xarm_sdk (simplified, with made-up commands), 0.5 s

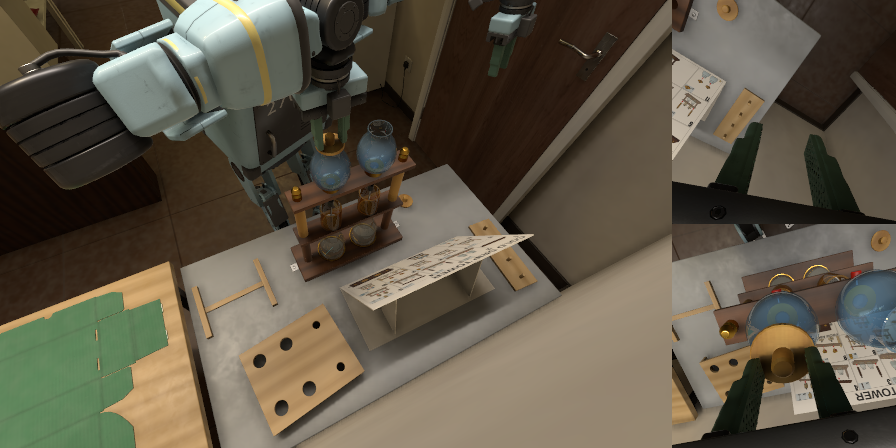R 309 -107 1201, 2 -1 -100, 35 94 0, 36. L 400 386 1160, 18 0 -98, 0 100 0, 38. Base. Camera 612 -408 1604, -36 37 -86, 72 69 0
right.set_servo_cartesian([309.5, -106.7, 1200.9, 180.0, 1.5, 159.6])
right.set_gripper_position(282)
left.set_servo_cartesian([400.0, 385.9, 1160.1, 179.9, 10.4, 179.9])
left.set_gripper_position(294)
base.move(0.0, 0.0, 0.0)

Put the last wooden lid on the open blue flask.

right.set_servo_cartesian([310.5, -110.7, 1234.4, 179.8, 1.7, 160.1])
left.set_servo_cartesian([396.5, 369.4, 1125.3, 180.0, 9.7, 177.8])
left.set_gripper_position(340)
